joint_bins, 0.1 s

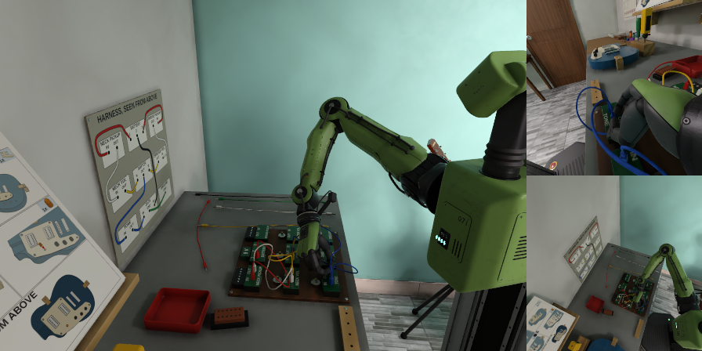R joints -38 117 129 23 117, 320 -158 842, -43 50 -75, 76 65 0, 0, tips 17 35 106, 19 54 109, 7 46 62, -10 44 56. Torso joints 534. Base. Camera 635 501 1412, -19 -90 -38, -98 22 -2

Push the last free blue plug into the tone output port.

128 128 129 127 128 0 128 128 128 128 128 128 128 128 128 128 128 128 128 128 128 128
